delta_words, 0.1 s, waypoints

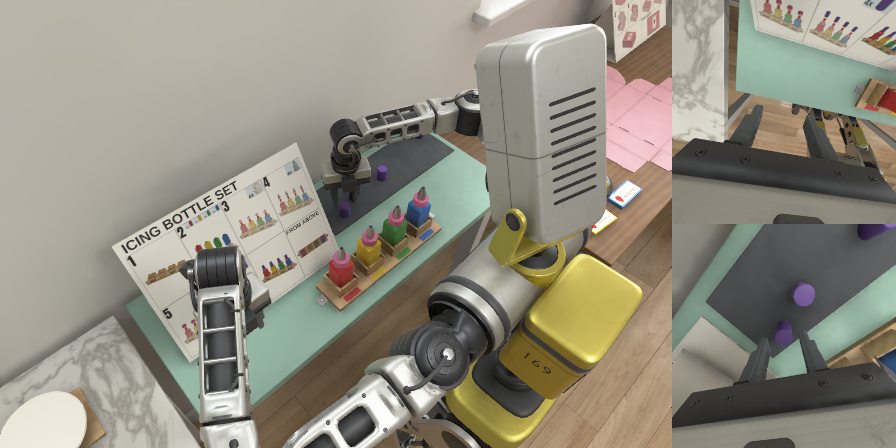R 25 884 763, 1 100 0, 98 -1 22, 41. L -161 754 344, -1 100 0, 74 0 67, 57. Base. Camera 947, 0 79 61, 100 0 0

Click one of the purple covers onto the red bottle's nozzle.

R right 1 up 1 near 1 tipaway 0 open 1 L right 0 cw 1 B500500500
